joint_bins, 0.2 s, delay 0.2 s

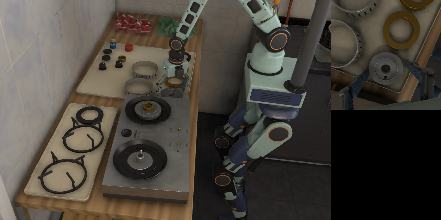R joints -21 36 -16 127 18 17 46, 418 28 825, 5 -7 -100, -81 -59 0, 119. Torso joints 377. Base. Camera 302 1352 1785, 8 -78 -62, -99 -14 5

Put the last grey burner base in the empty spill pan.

128 128 128 128 128 128 128 181 128 128 128 128
